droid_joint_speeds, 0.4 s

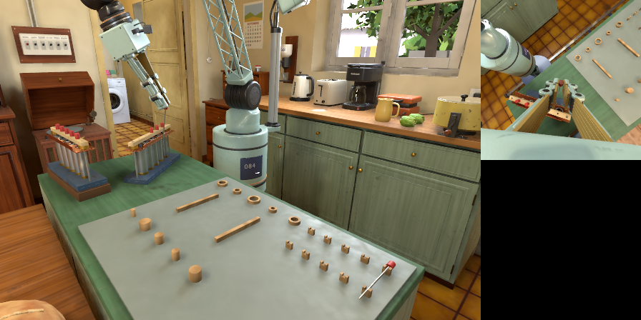R joints 62 21 105 13 76 -125, 358 -458 288, 1 42 -91, 85 -49 -22, 12. Torso joints 38. Base. Camera 1318 -637 426, -85 41 -34, 44 90 0

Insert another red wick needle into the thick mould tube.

[0.55, -0.03, 0.04, 0.34, 0.07, -0.55, 0.96, 0.000, 0.000, 0.000, 0.000]
